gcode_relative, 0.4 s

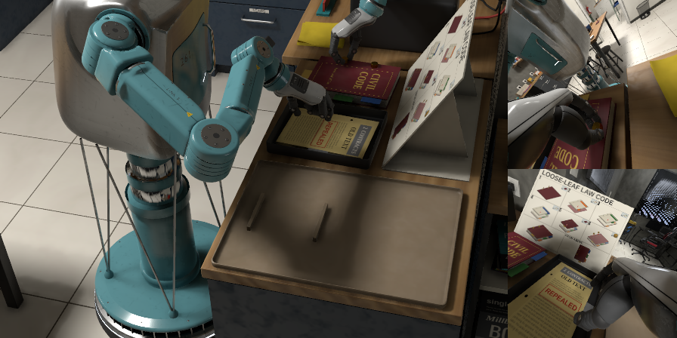R 436 -21 103, 2 33 -94, 100 -6 0, 37, tips 15 11 124, 15 82 126, 6 43 74. L 436 330 45, 0 -1 -100, 77 64 -1, 10, tips 16 -35 124, 24 -61 125, 6 -60 124. Base. Camera 806 -1446 1143, -27 73 -63, 95 30 -5

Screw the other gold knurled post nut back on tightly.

T1 G91 G1 X0.0 Y0.0 Z0.0 A0.0 B0.0 C0.0 S36.5
T2 G91 G1 X0.9 Y-0.6 Z0.0 A-0.2 B-0.4 C-47.9 S0.0
